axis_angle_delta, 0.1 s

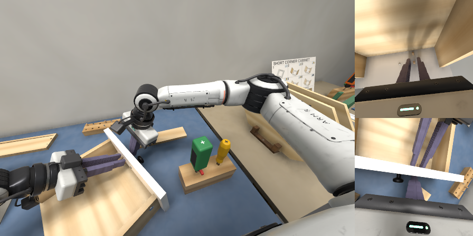R 462 59 67, 8 36 -93, 84 48 26, 0. L 439 106 76, 40 -71 -58, 87 49 0, 22. Base. Camera 151 -26 469, 73 -23 -64, -30 -95 0

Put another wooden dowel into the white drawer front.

right position: 0.6 -1.1 0.0; rotation: -0.43 0.14 -0.89 1.1; gripper: 4.0
left position: -0.3 0.6 0.2; rotation: 0.22 -0.24 -0.94 0.1
base: 0.0 0.0 0.0
